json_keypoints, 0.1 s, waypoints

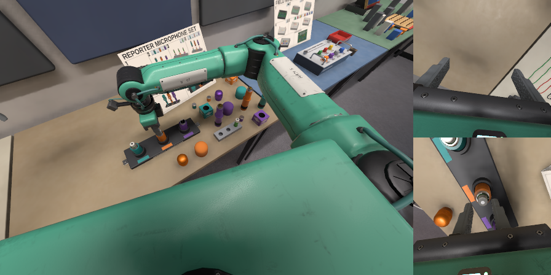R 470 76 115, 0 -1 -100, 100 0 0, 33. L 448 460 298, -1 0 -100, -60 80 1, 110. Base. Camera 119 -17 569, 48 -15 -86, -30 -95 0
{"right": {"points": [469.9, 77.0, 234.8, 443.7, 75.6, 114.7, 496.6, 75.8, 114.8]}, "left": {"points": [449.5, 459.8, 417.7, 408.8, 511.8, 298.3, 487.3, 408.3, 297.2]}, "base": [0.0, 0.0, 0.000]}

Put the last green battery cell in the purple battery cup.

{"right": {"points": [453.9, 61.2, 254.8, 425.9, 59.7, 134.6, 483.4, 59.5, 134.9]}, "left": {"points": [448.9, 459.8, 418.1, 409.1, 511.2, 298.1, 487.2, 407.3, 298.1]}, "base": [0.2, -0.1, 0.000]}
